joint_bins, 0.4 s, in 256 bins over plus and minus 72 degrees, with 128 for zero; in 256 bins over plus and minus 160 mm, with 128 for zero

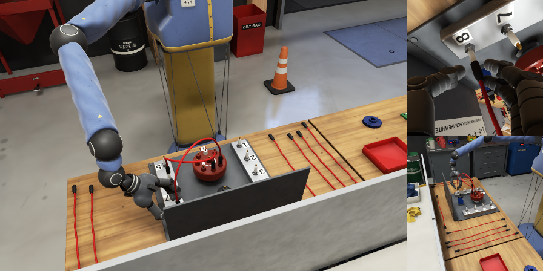R joints 89 40 -114 56 -50 47 -32, 964 -360 124, 1 61 -79, -87 40 29, 29, tips 0 -28 177, 15 23 178, -15 24 178. Torso joints 830. Base. Camera 1603 -412 1003, -72 20 -67, 30 95 -4

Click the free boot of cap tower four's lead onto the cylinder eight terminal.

130 129 118 118 127 139 120 46 128 130 128 128 128 128 128 128 128 130 128 128 128
